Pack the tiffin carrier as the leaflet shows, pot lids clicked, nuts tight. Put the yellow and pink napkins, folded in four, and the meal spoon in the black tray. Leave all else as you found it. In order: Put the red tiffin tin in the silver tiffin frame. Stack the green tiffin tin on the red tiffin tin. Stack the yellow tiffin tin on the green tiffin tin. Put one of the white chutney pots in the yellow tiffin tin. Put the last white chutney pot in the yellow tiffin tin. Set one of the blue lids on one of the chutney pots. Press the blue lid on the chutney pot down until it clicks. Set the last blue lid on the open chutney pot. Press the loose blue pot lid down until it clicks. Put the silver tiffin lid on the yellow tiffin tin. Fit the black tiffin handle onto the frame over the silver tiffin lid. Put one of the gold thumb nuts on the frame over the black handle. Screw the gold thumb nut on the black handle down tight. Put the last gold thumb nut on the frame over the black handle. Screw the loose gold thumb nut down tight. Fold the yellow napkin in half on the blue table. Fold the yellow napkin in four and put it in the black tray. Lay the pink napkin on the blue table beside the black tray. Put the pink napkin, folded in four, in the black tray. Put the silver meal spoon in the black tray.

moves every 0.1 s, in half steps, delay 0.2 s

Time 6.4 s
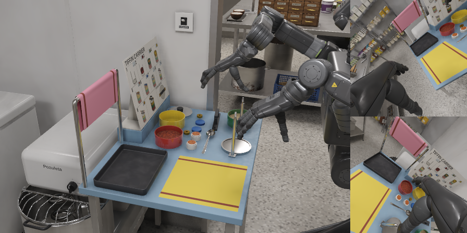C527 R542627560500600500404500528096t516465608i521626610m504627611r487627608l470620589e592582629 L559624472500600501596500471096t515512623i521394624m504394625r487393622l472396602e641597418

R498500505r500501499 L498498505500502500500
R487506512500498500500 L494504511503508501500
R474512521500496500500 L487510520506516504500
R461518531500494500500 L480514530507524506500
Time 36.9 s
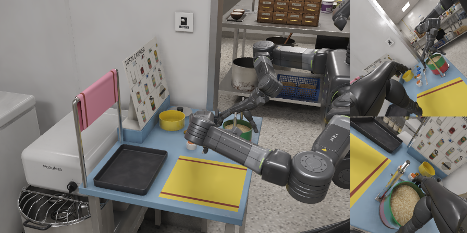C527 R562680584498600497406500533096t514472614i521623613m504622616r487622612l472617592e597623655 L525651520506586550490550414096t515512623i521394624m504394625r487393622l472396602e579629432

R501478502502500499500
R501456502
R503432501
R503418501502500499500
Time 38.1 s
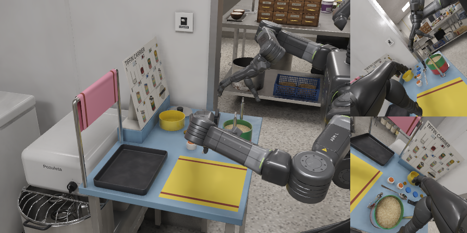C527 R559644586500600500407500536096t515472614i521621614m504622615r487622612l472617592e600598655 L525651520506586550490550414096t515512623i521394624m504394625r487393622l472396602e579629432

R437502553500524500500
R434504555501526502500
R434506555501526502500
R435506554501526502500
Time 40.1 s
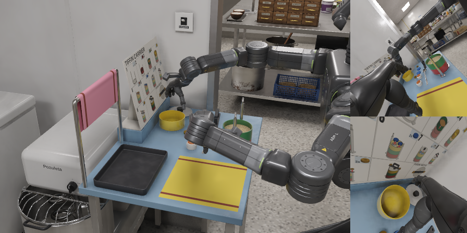C527 R497675631501600500455500589096t515472614i521621614m504622615r487623612l472617592e584620633 L525651521506586550490550414096t515512623i521394624m504394625r487393622l472396602e579628432

R492510507
hold
R503498501
hold
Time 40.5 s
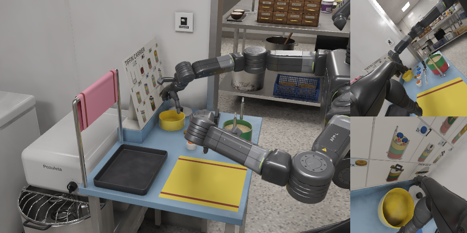C527 R494678632500600500457500590096t515472614i521621614m504622615r487623612l472617592e583622629 L525651520506586550490550414096t515512623i521394624m504394625r487393622l472396602e579628432

hold
R503510501
R503524501
R503540501
R503546501
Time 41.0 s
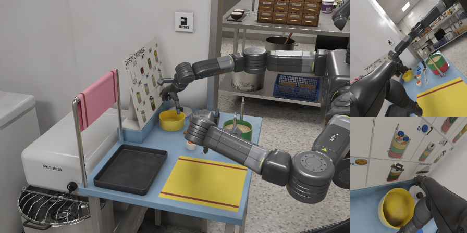C527 R494681633500600500457500590096t515472614i521621614m504622615r487623612l472617592e583623628 L525651520506586550490550414096t515512623i521394624m504394625r487393622l472396602e579628432

R503546501
R503540501
R504530500
R503520501
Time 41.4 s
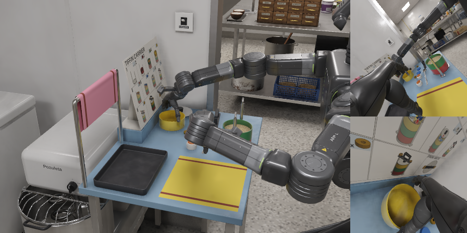C527 R494691633500600500457500590096t515472614i521621614m504622615r487623612l472617592e582628626 L525651520506586550490550414096t515512623i521394624m504394625r487393622l472396602e579628432

R503510501
hold
hold
hold
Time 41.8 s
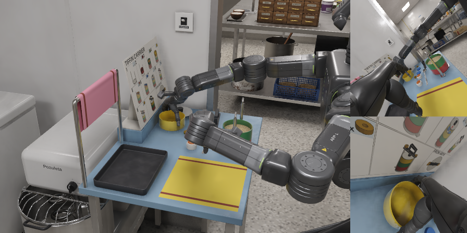C527 R494694632500600500457500590096t515472614i521621614m504622615r487623612l472617592e582630625 L525651520506586550490550414096t515512623i521394624m504394625r487393622l472396602e579628432

Rt500505503i500496503m500495503r500495504l500495505
Rm500495504
Ri500495503r500494504l500495504
Ri500495503m500495503r500494504l500494504
Rt500496498i500496503m500495503r500494503l500492506
Ri500502499m500495503r500494503l500493504
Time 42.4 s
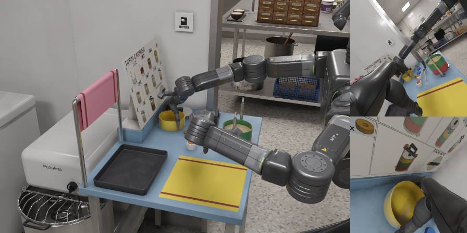C527 R494694632500600500457500590096t515477616i521617617m504617619r488617616l472610599e582630625 L525651520506586550490550414096t515512623i521394624m504394625r487393622l472396602e579628432

Rm500495503r500494503
Rt500499499m500495503l499500500
Rm500495503r500496502
Rt500503502i500498501m500499500r500501500l500505497
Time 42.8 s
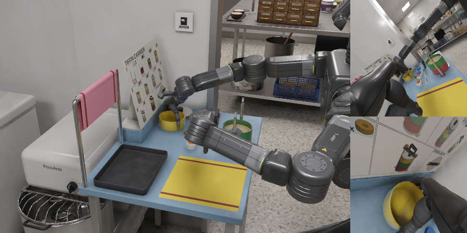C527 R494694633500600500457500590096t515473614i521618617m504611623r488609620l473601604e582630625 L525651520506586550490550414096t515512623i521394624m504394625r487393622l472396602e579628432

Rt500509504i500495502m500499499
Rt500514506i500492503m500497499
Ri500493503m500495501
Rt500509503i500493503m500489502r500498501l500499501
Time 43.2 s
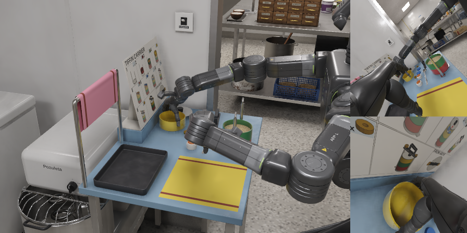C527 R494694632500600500457500590096t515478617i521615618m504610623r488609621l472606601e582630625 L525651520506586550490550414096t515512623i521394624m504394625r487393622l472396602e579628432

Rt499507502i500492504m500487503
Rr500497501
Rt497507502i500491504l500499501
R503498501t497507502r500497501
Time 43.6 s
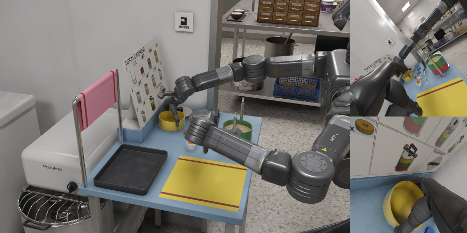C527 R494694633500600500457500590096t517482619i521614619m504610624r487608621l472605602e582630625 L525651520506586550490550414096t515512623i521394624m504394625r487393622l472396602e579628432

R503492501
R503486501t497506501
R503478503
R505470502
R507458501
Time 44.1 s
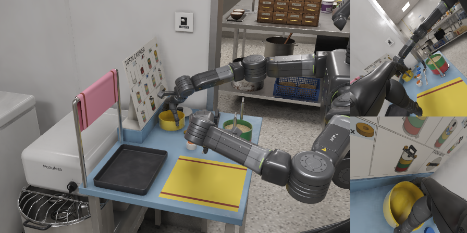C527 R494692632500600500457500590096t516482619i522613619m504610624r487607622l472604602e583629625 L525651521506586550490550414096t515512623i521394624m504394625r487393622l472396602e579629432

R508448499
R513440495
R517438493
R524444484498494501500t497506502i499492503m501487502r501498501
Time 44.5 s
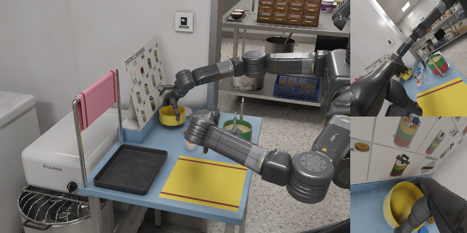C527 R495684632500600500457500590096t516481619i522613620m504609624r487607622l472604602e583623630 L525651521506586550490550414096t515512623i521394624m504394625r487393622l472396602e579628432

R531454475498486501500
R542462464500476500500
R549470457499470498500
R553474451499468498500
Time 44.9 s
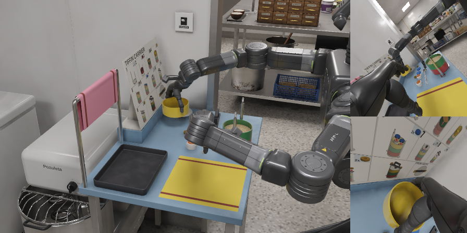C527 R500673628499600500451500587096t515481619i522612620m504609625r488606622l472604602e587617639 L525651520506586550490550414096t515512623i521394624m504394625r487393622l472396602e579628432

R552478447500468500500
R553478444500468500500
R554478446499468498500
R556478445499468498500
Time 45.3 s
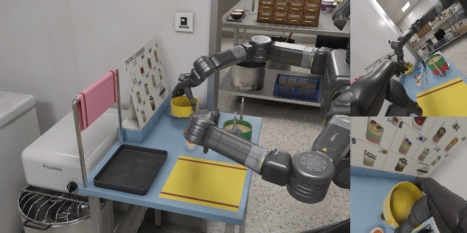C527 R511668617499600501432499573096t515481619i522612620m504609625r488606622l472604602e592614648 L525651520506586550490550414096t515512623i521394624m504394625r487393622l472396602e579629432

R555478448500468500500
R554478446500466500500
R553478449499468498500
R550478452499470498500
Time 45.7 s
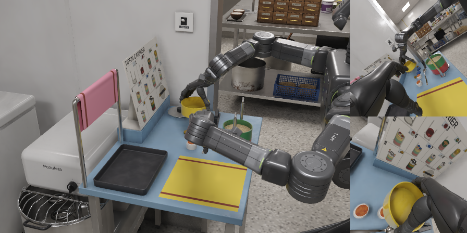C527 R522664606499600501417499556096t515481619i522612620m504609625r488606622l472604602e595611653 L525651520506586550490550414096t515512623i521394624m504394625r487393622l472396602e579629432

R543482457497474499500
R534486467498480501500
R524490480500488500500t498507502i498492503r500497500
R513492490500494500500
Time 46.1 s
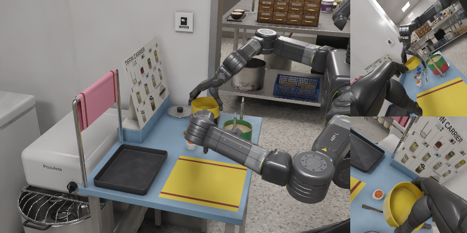C527 R531661596500600500407500537096t515481619i522612620m504609625r488606622l472604602e597609654 L525651520506586550490550414096t515512623i521394624m504394625r487393622l472396602e579629432

hold
hold
hold
R514498499
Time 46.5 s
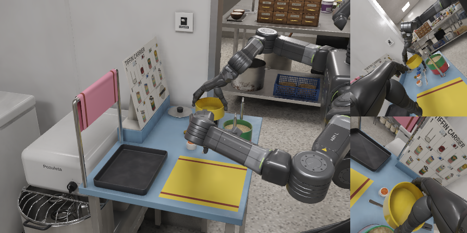C527 R533660593500600500406500533096t515481619i521612620m504609625r487606622l472604602e597609654 L525651520506586550490550414096t515512623i521394624m504394625r487393622l472396602e579629432

R527498493498500501500
R540498488
R550498484499500503500
R555498482497500503500
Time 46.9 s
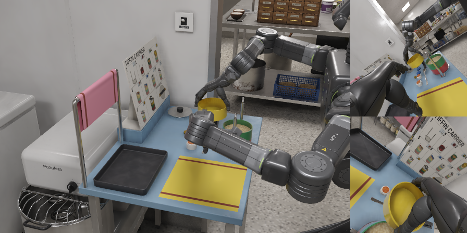C527 R538660592499600499406500533096t515481619i521612620m504609625r487606622l472604602e598609655 L525651521506586550490550414096t515512623i521394624m504394625r487393622l472396602e579629432

R555500482
R556500484496500501500
R554500485
R544500487
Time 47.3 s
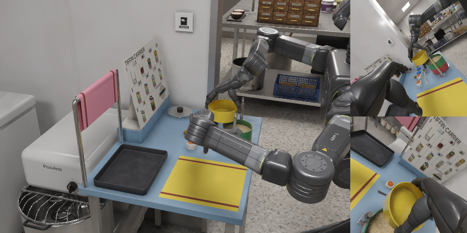C527 R549660588497600498406498533096t515481619i521612620m504609625r487606622l472604602e599609657 L525651520506586550490550414096t515512623i521394624m504394625r487393622l472396602e579629432

R534502488
R530502490
R529504493
R527506493i499493503r501497501
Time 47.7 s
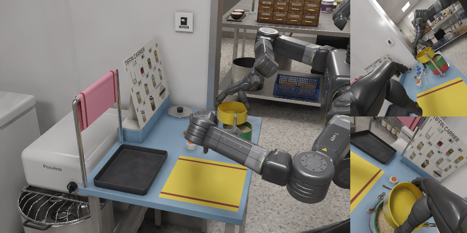C527 R557661585497600497406498533096t515481619i521612620m504609625r487606622l472604602e599609656 L525651520506586550490550414096t515512623i521394624m504394625r487393622l472396602e579629432

R524508495
R516508496
R508510499
R503510501
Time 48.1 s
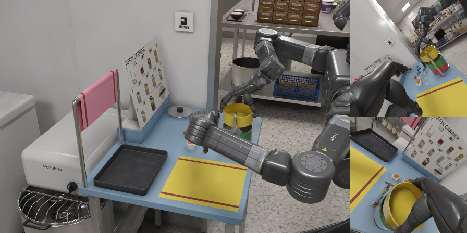C527 R561663584497600497406498533096t515481619i521612620m504609625r487606622l472604602e598610656 L525651520506586550490550414096t515512623i521394624m504394625r487393622l472396602e579629432

R503508501
hold
hold
hold
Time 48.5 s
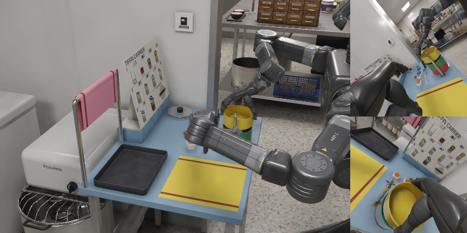C527 R561665584497600497406498533096t515481619i520611621m504609625r488606622l472604602e598611655 L525651521506586550490550414096t515512623i521394624m504394625r487393622l472396602e579629432

R503500501499500503500i500494502r500496501
R503502503497500503500
R503506503495500504500
R501506504495500504500
R503508501497500503500
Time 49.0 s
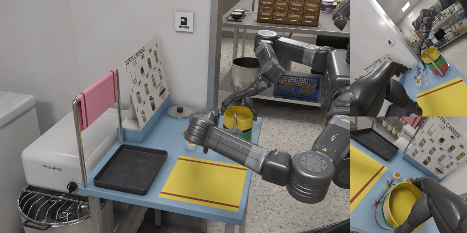C527 R561666584495600495406497533096t515481619i520612620m504609625r487606622l472604602e598612656 L525651520506586550490550414096t515512623i521394624m504394625r487393622l472396602e579629432

R503508501
R503506501
R503504501
R503504501
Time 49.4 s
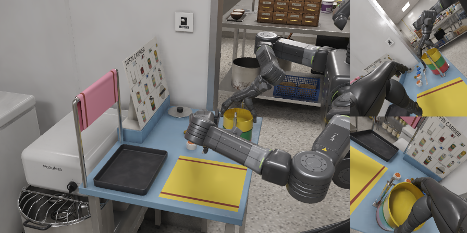C527 R561668584494600494406496533096t515481619i520611621m504609625r487606622l472604602e599614657 L525651520506586550490550414096t515512623i521394624m504394625r487393622l472396602e579629432

hold
R503500501
Ri501495502
hold
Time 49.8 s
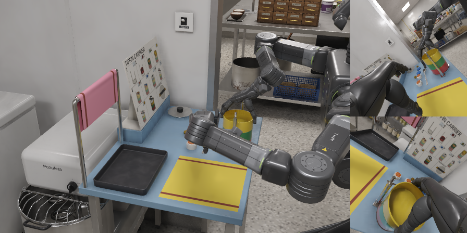C527 R561669584494600494406496533096t515481619i521611620m504609625r487606622l472604602e599614657 L525651520506586550490550414096t515512623i521394624m504394625r487393622l472396602e579629432

hold
Rt497504501i500497501m500494501r500498501
Rt501500500i499500500m499500500r500501500
Rt500499499i500500499m500501499l500501499
Rt500498499i500501499m500501499r500502499l500502499
Rt499498499i500501499m500502499r500502498l500503498
Rt500498499i500503499m500503499r500503498l500503498
Rt501492495i500509494m500511492r500509494l500511491
Rt499492495m500510492r501510494
